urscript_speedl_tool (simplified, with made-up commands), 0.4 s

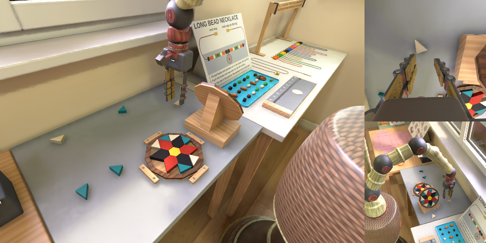R -4 382 600, 0 100 -1, 81 0 -59, 41. Camera 1202, 3 64 77, 100 -5 0

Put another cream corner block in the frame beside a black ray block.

speedl(in_tool([0.050, -0.016, -0.001, 0.00, 0.02, -0.05]), a=5)
rq_move(175)
